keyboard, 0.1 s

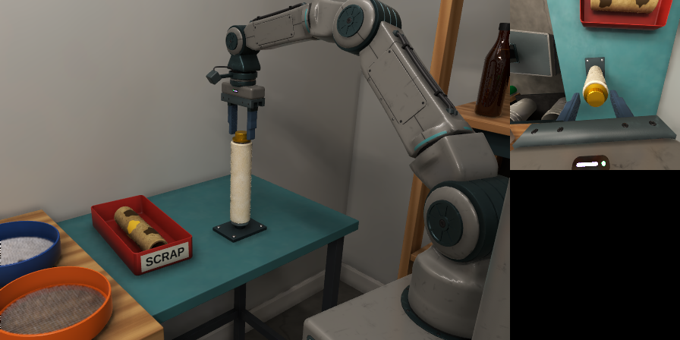R -24 324 1144, 0 100 0, -69 0 72, 56. Camera 603, 1 35 94, 100 -3 0

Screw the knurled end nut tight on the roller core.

> x35
